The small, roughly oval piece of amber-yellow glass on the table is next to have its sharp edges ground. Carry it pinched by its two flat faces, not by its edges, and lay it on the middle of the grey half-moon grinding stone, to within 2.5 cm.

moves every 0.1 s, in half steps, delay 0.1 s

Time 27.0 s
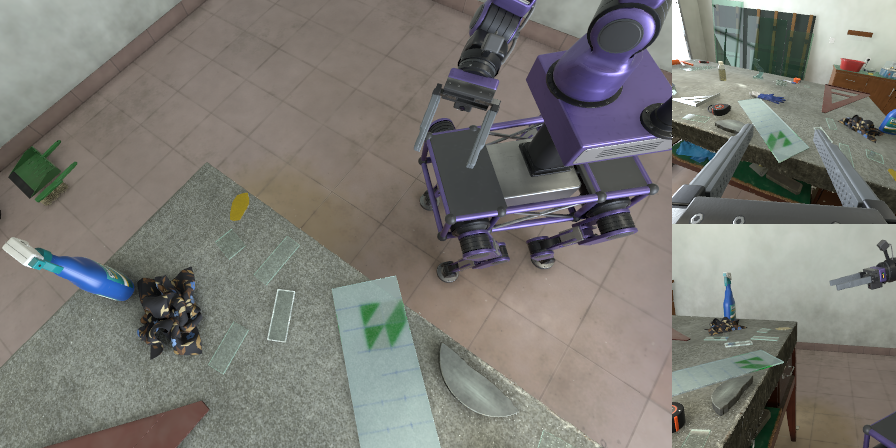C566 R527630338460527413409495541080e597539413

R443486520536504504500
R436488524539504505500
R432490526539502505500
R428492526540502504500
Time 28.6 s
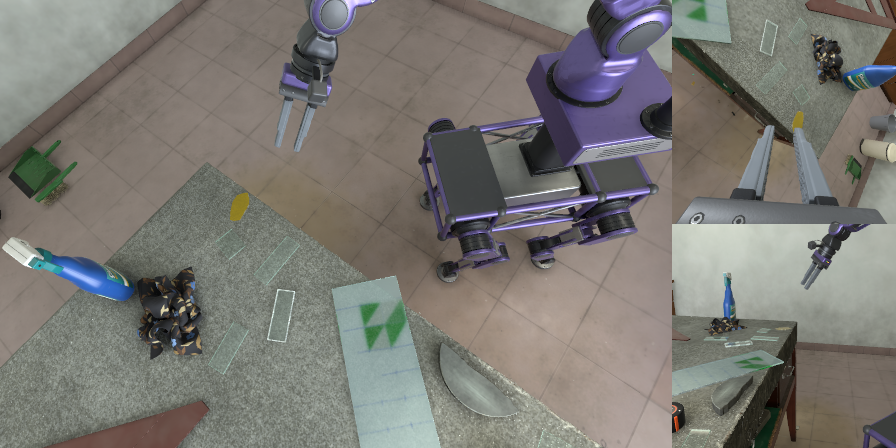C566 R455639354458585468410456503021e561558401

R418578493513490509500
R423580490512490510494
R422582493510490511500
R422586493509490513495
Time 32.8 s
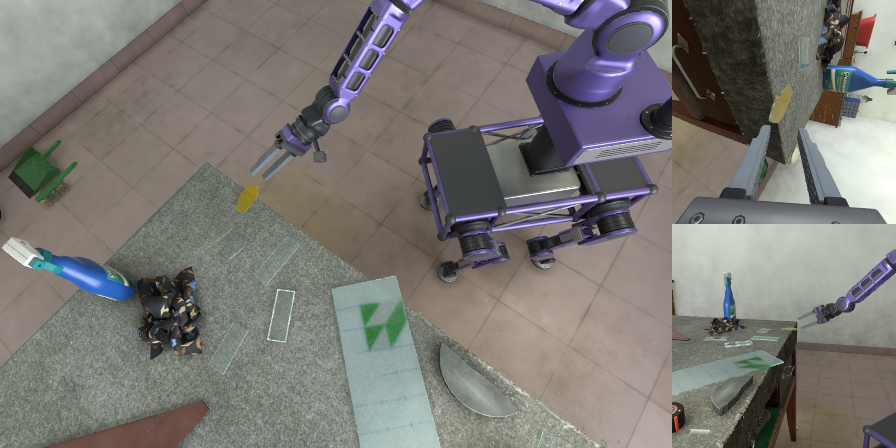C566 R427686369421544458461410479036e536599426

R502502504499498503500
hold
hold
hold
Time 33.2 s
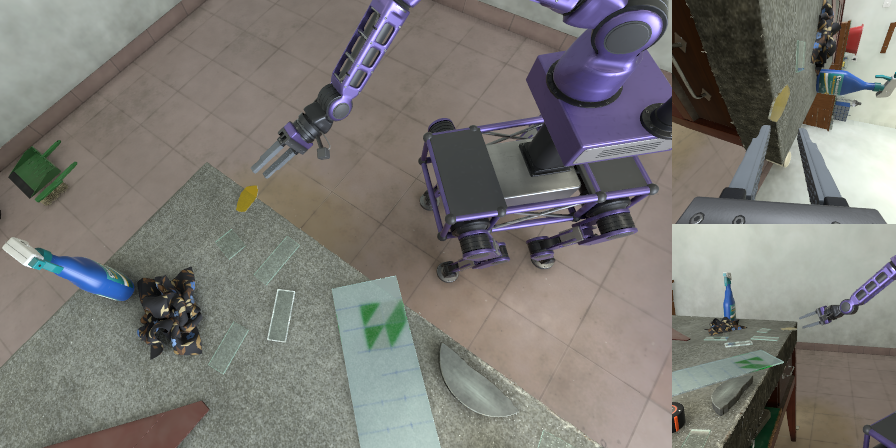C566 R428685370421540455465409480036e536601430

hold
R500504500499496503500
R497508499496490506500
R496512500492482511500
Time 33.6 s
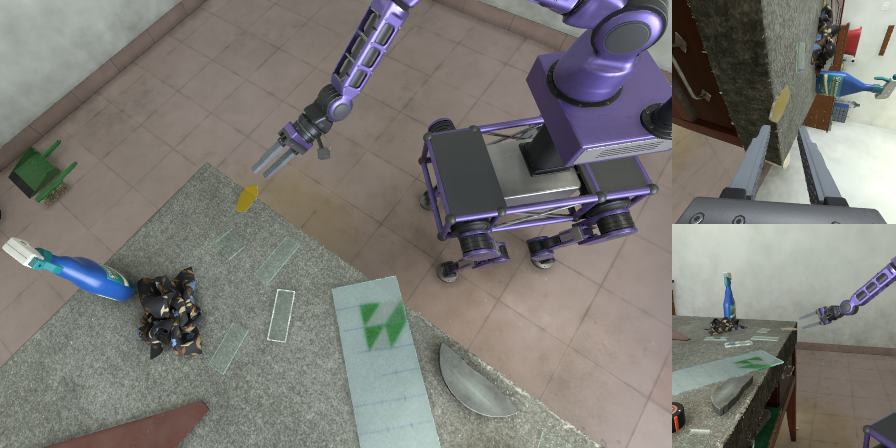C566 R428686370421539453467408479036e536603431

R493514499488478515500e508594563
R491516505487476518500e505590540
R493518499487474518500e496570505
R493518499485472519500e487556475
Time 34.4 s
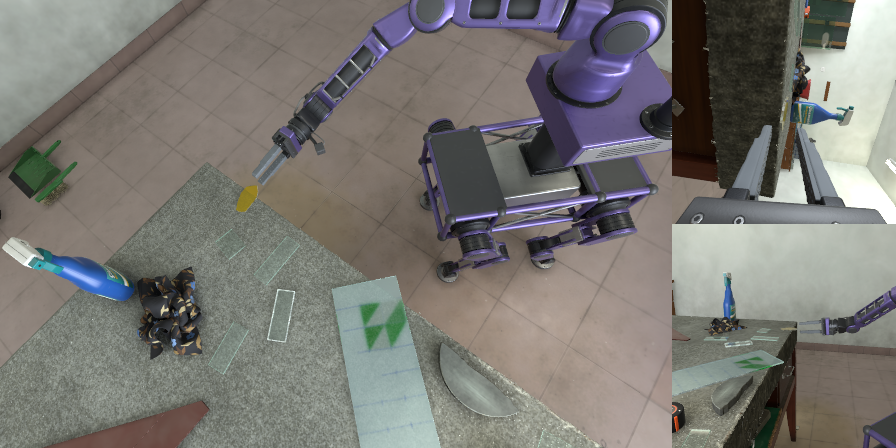C566 R425693369440510421494400492028e534633434

R484506477490492507496
R482498478494498505500
R483498480496500505500
R488498486
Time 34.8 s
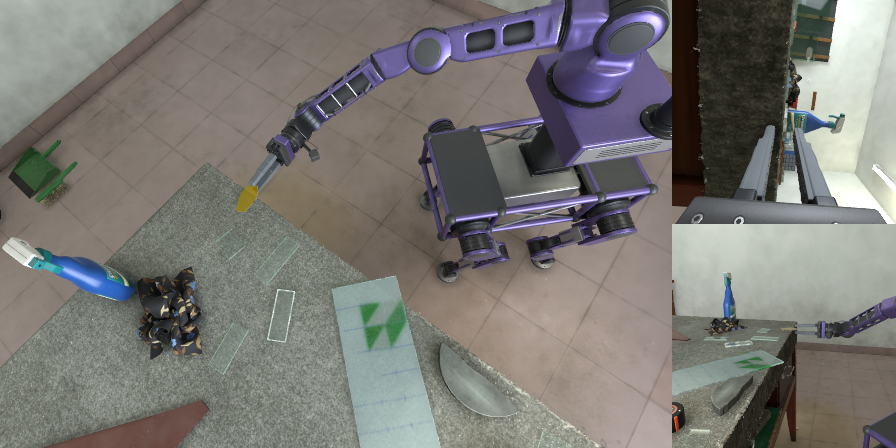C566 R422694364445502417499400499024e534649422

R495500494498502501500
hold
R500500500498500501476
hold
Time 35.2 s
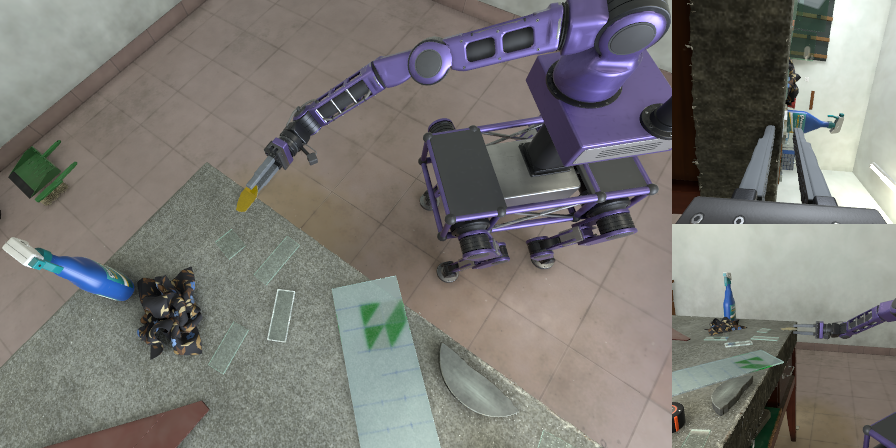C566 R421694363444500417500400500024e534653418

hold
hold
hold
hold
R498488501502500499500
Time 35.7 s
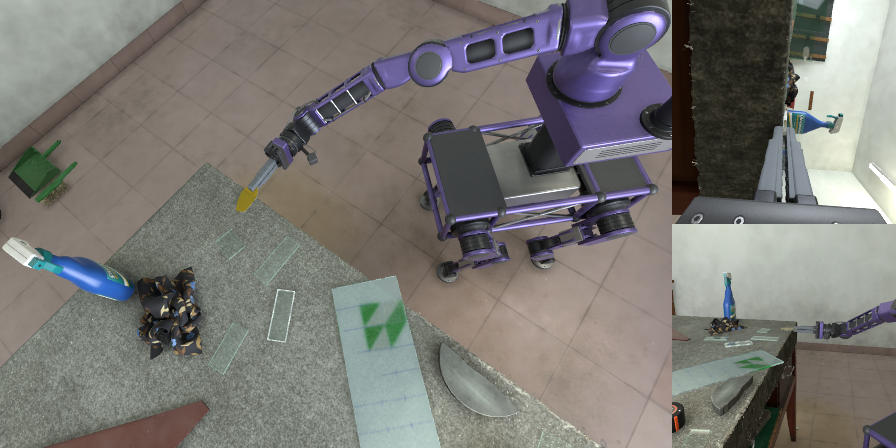C566 R421694363444500417500400500003e534654417

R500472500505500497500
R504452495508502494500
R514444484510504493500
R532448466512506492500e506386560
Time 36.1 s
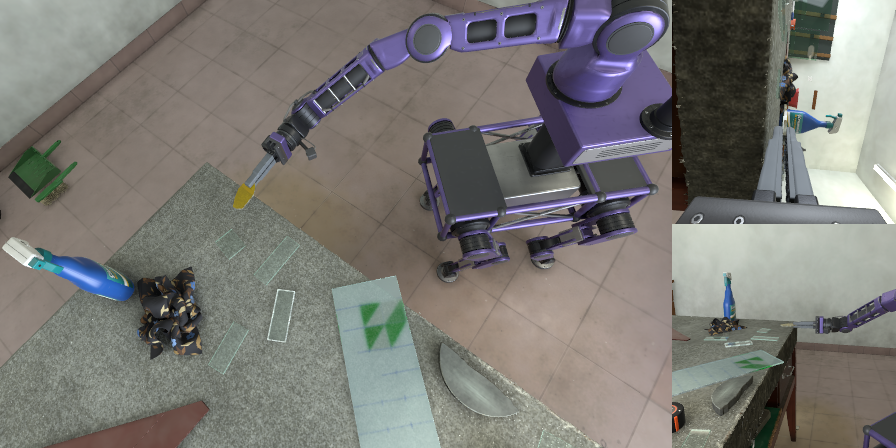C566 R421687362443504418497400497004e532642423

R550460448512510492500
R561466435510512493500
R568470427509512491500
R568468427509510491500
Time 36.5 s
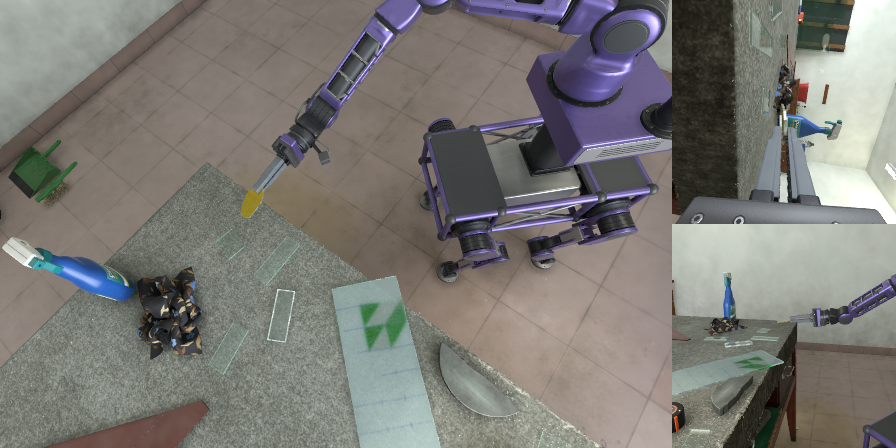C566 R432678351437514424491401489006e534622435

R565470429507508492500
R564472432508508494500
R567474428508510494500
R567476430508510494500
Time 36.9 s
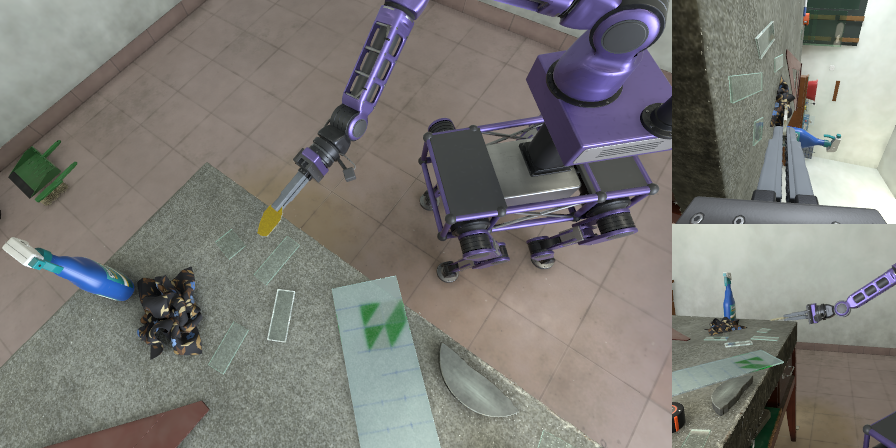C566 R446671336433522429485402484003e536610436

R570480431507508492500
R576484430505504493500
R579488430504502495500
R583492429503500496500
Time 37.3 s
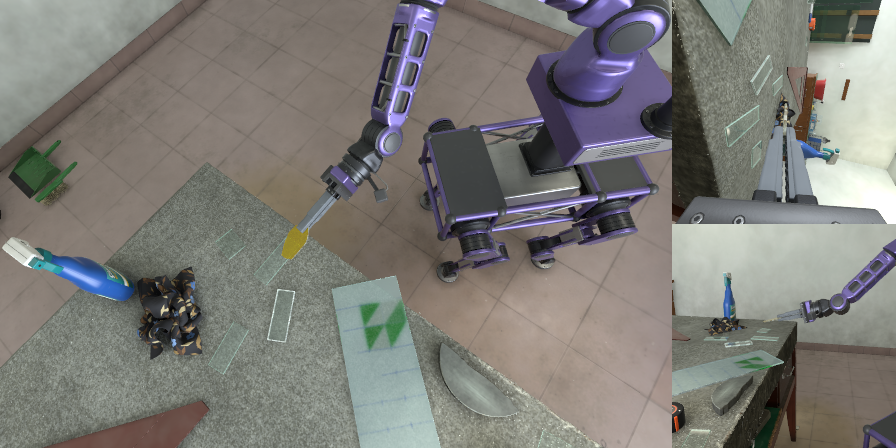C566 R462667321431528434480404481003e538591420

R584494430503496496500
R584496430503494496500
R585496430503494496500
R586498431504496498500
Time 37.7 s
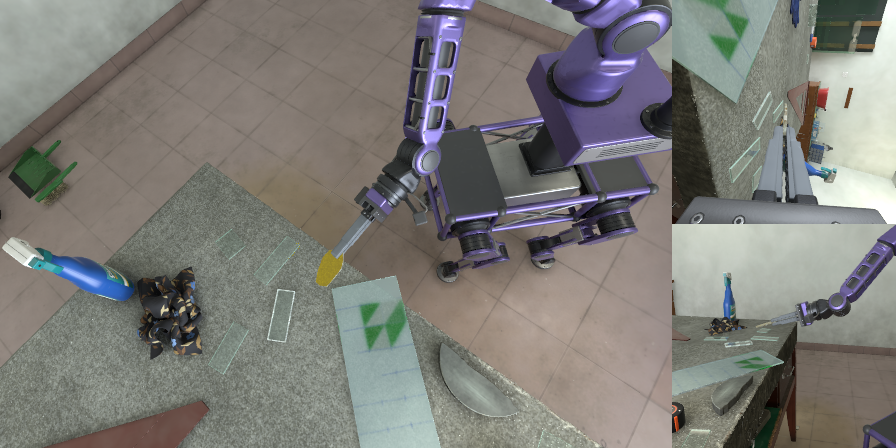C566 R480666306433531433478405478003e541583407

R587500433504496498500
R585500434501496497500
R586502436501496497500
R590502438
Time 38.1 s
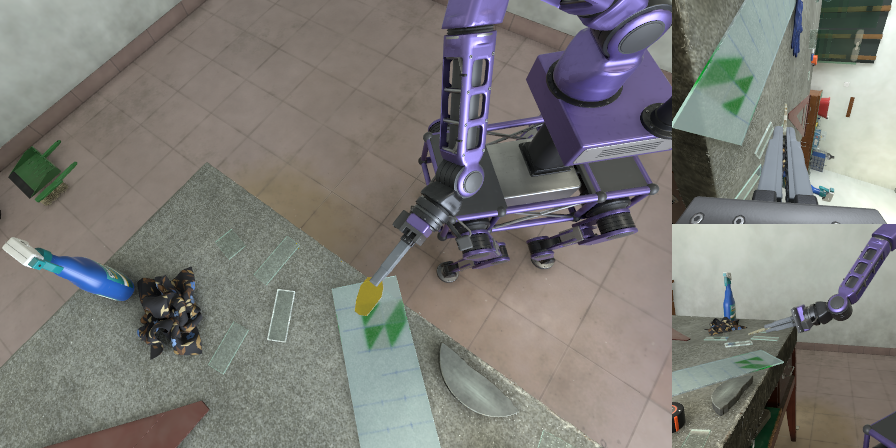C566 R498666292436534431477406476003e544579394

R592504438502498499500
R593506439
R592508442504500498500
R594510443
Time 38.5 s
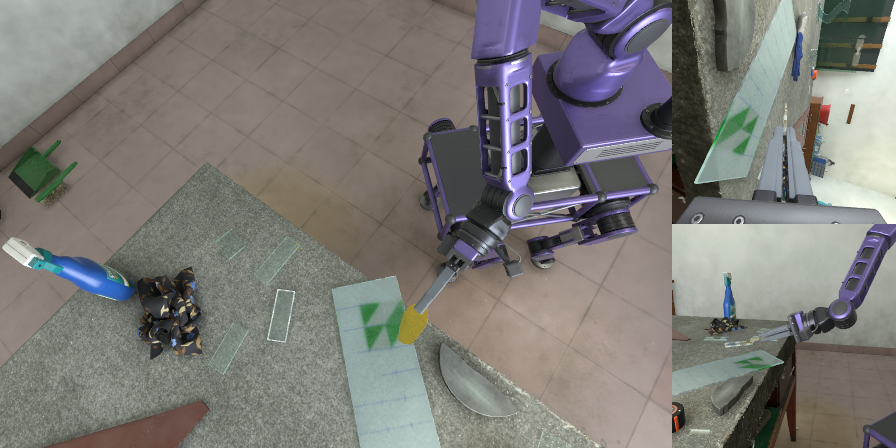C566 R518667279437535431476406474003e548578381

R594510443501500497500
R589508446
R582506449502500499500
R569506458
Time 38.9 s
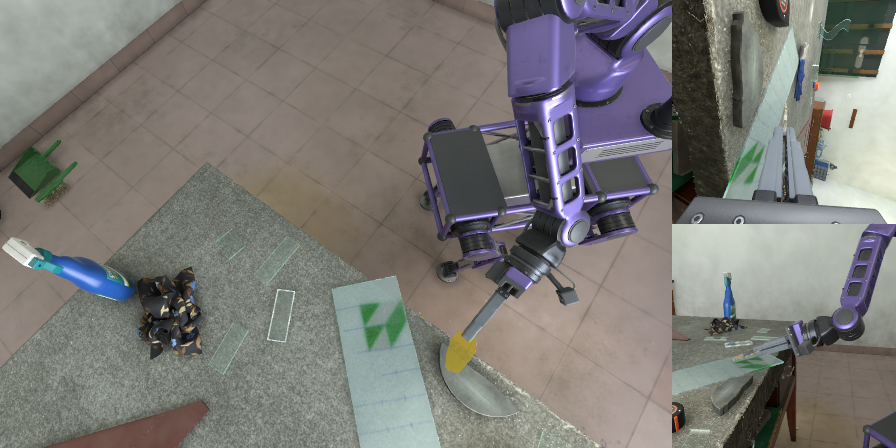C566 R538669267437537431475407473003e553580366

R548504471
R528504484
hold
R502500499
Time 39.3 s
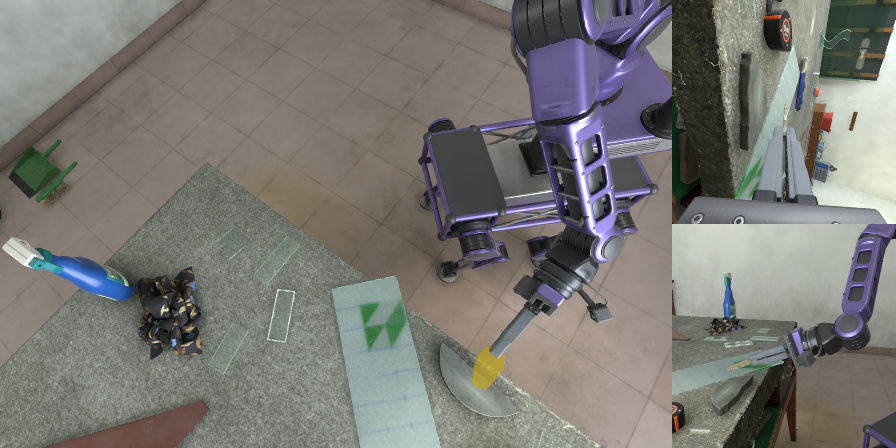C566 R547670261437537432475407473003e557583358

hold
hold
R498506496496500502500
R495514491492500506500
R491526487485500514500
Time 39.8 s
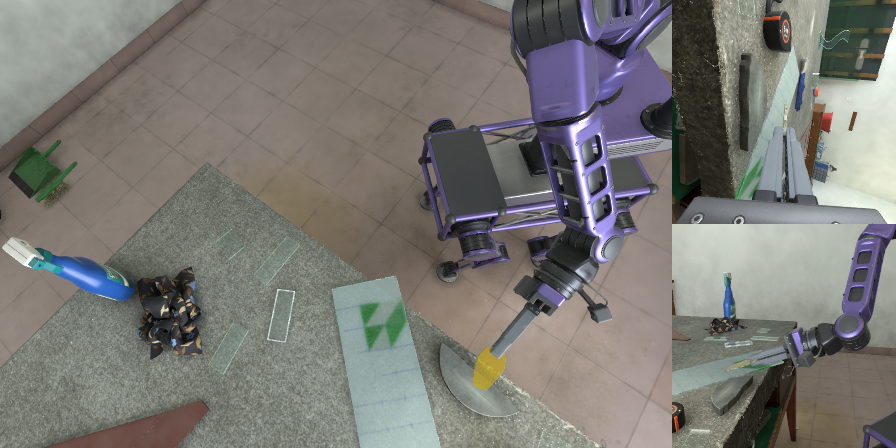C566 R547670261437536431475407473003e557583357

R489538483477500521500
R490544480474498524500
R492544479474498524500
R492546484479498520500
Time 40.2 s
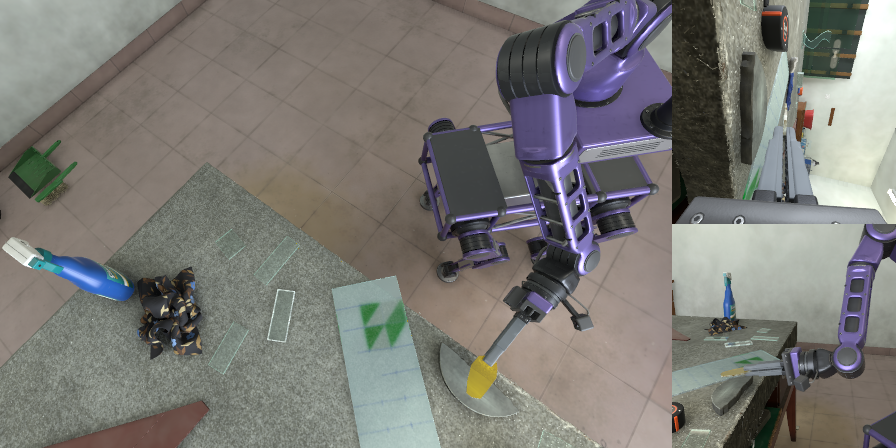C566 R545677258434517427488402487003e556598349

R495546491485498514500
R498536496491500509500
R500528500
R500518500498500501500
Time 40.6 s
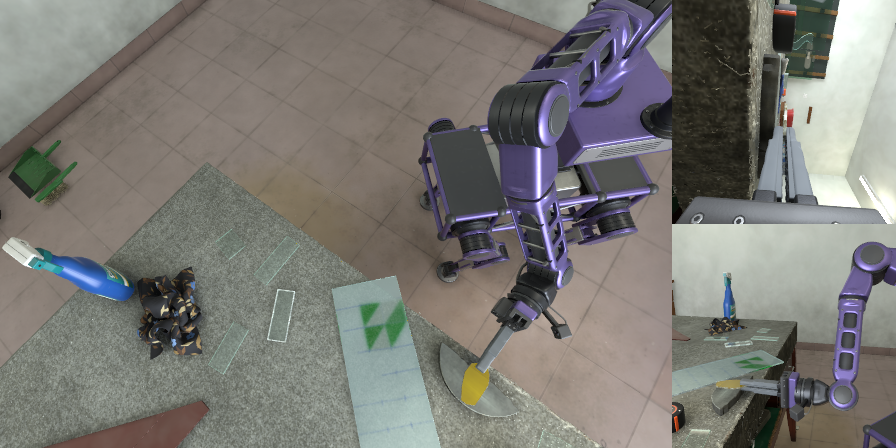C566 R544687255433500426500400500003e557614343

R500512500
R500506500
hold
hold
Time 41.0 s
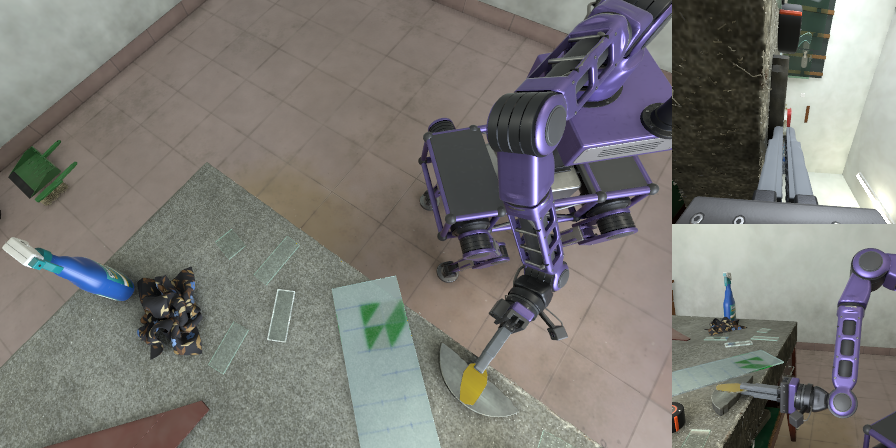C566 R544689255433499426501400501003e557617342

R500504500504500498510
R501500502504500498513
R507500510
R515496517500500500504
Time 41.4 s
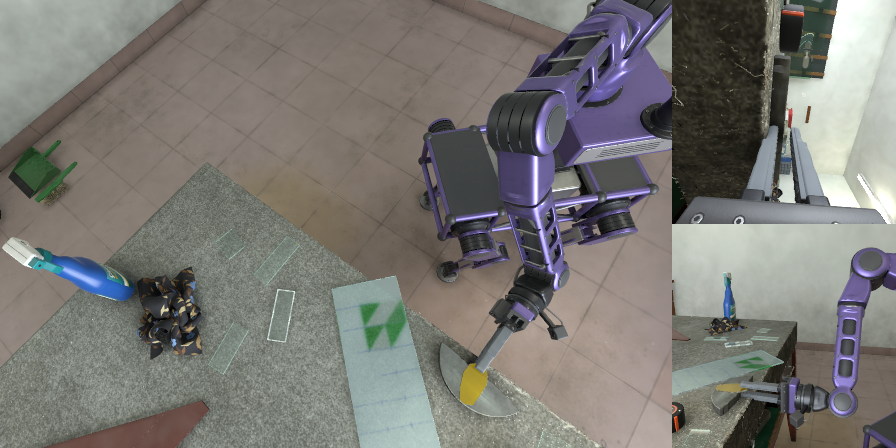C566 R544689256433500426500400500016e557617342

R524498526
R529494530503500496510
R527476531509500491500
R526460529519500484510
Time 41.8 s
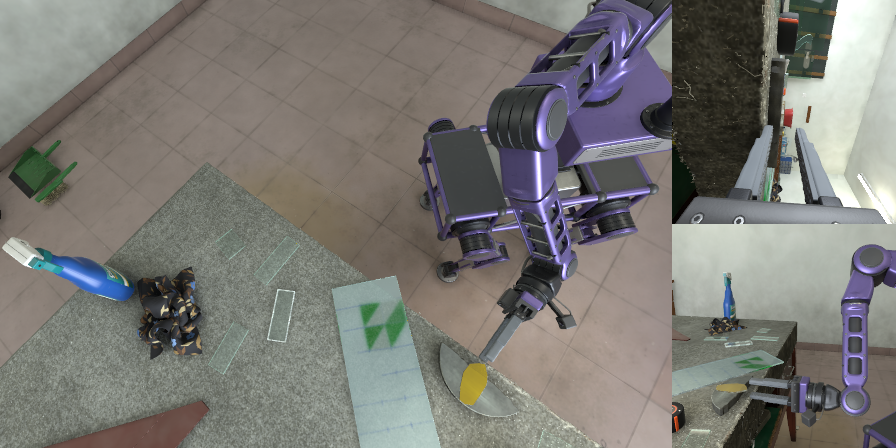C566 R549688261433502425498400498030e557615343

R519440524523500479500
R517434520524500477508
R516436519525500478500
R516444514522500482503
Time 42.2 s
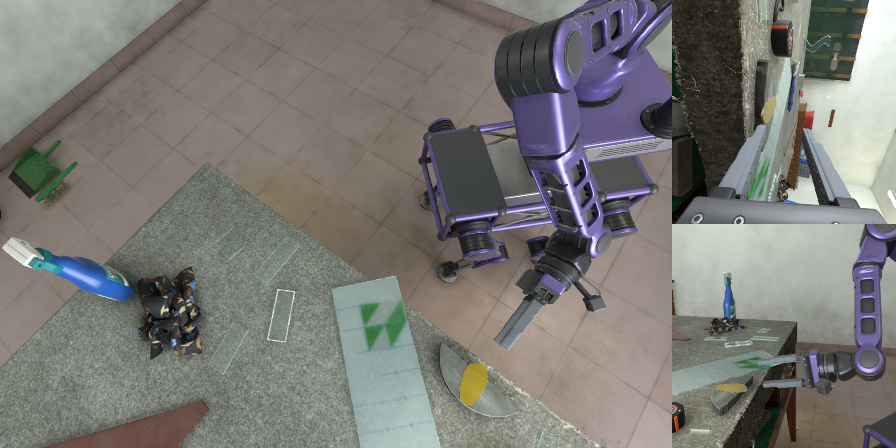C566 R553675266435524428484403482048e555595351

R512460510515500486500
R507478505509500491500
R501488502504500495500
R500496500
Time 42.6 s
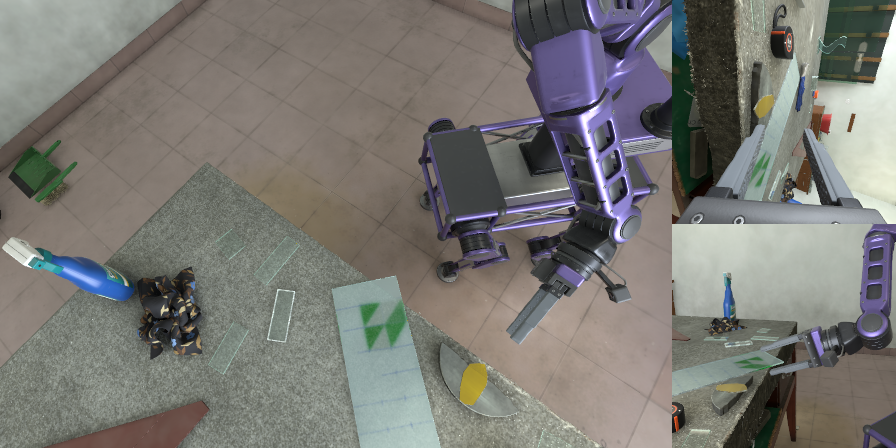C566 R555668268438537431475407472051e558581359

hold
hold
R500500500
hold
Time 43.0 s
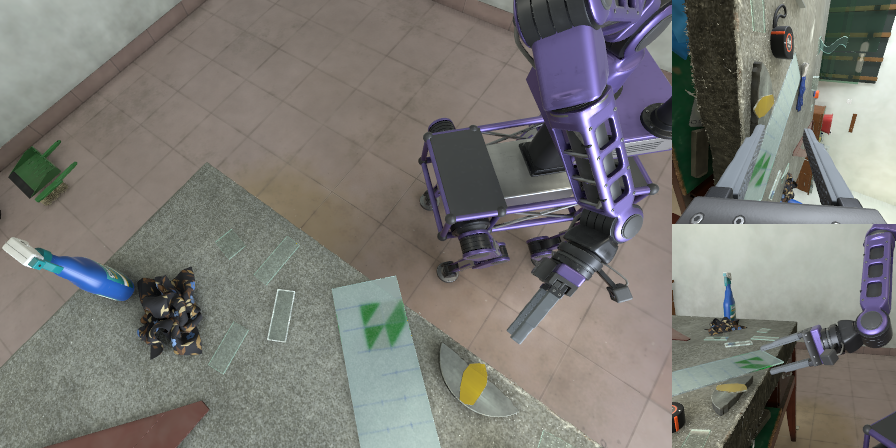C566 R555667268438538431475407472051e558580360

hold
hold
hold
hold
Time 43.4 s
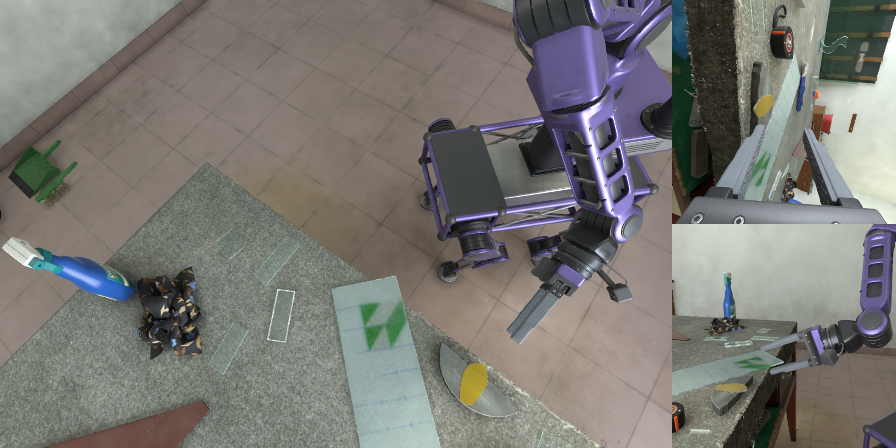C566 R555667268438537431475407472051e558580360

done
